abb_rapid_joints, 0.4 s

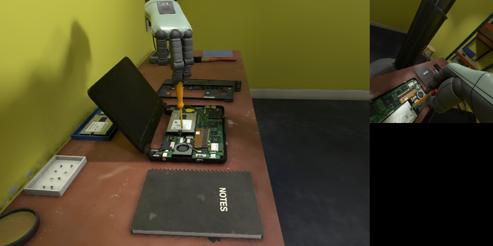R joints -59 44 29 25 -106 -143, 275 473 165, -8 -1 -100, -92 -37 7, 4, tips 20 45 148, 30 66 150, 8 69 149, -14 52 67. Torso joints 818. Camera -289 379 359, 86 13 -49, 13 -99 -4
MoveAbsJ [-59.4,44.1,29.4,25.4,-106.2,-143.1], vmax, fine, tool0;
g_MoveTo 3.8;
Set_thumb [19.6,44.9,147.8];
Set_index [30.2,66.4,149.6];
Set_middle [8.0,69.3,149.4];
Set_ring [-13.5,51.8,67.4];
Set_torso [818.2];

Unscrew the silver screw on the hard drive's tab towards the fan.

MoveAbsJ [-57.3,37.6,43.0,30.9,-107.5,-130.3], vmax, fine, tool0;
g_MoveTo 0.0;
Set_thumb [18.4,54.8,144.8];
Set_index [29.2,59.4,146.7];
Set_middle [8.0,63.3,147.4];
Set_ring [-13.5,51.4,67.7];
